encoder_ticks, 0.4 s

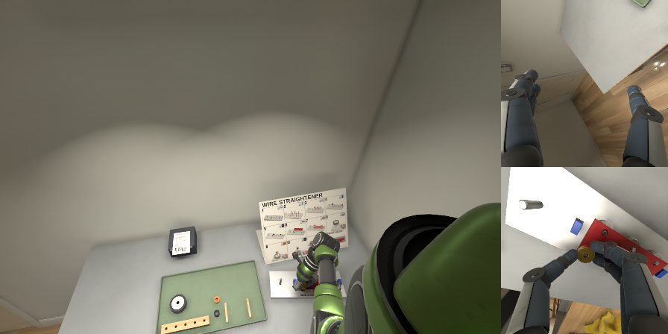R joints 45 9 68 25 -107 42, 371 -452 860, -1 -1 -100, 7 -100 1, 17, tips 0 -17 145, 12 16 145, -12 18 146. L joints 10 -25 138 0 -105 0, 401 277 1104, 73 13 -67, -66 -12 -74, 126, tips 0 75 145, 12 -74 147, -12 -74 147. Torso joints 821. Base. Camera 106 -45 1838, 67 -39 -63, -51 -86 0
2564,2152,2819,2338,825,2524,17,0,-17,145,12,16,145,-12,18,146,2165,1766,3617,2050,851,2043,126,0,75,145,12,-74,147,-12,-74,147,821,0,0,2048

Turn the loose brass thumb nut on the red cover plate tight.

2605,2050,2943,2500,1114,2979,2,0,-10,142,12,13,145,-12,12,144,2165,1767,3616,2050,851,2044,126,0,75,145,12,-74,147,-12,-74,147,821,0,0,2048
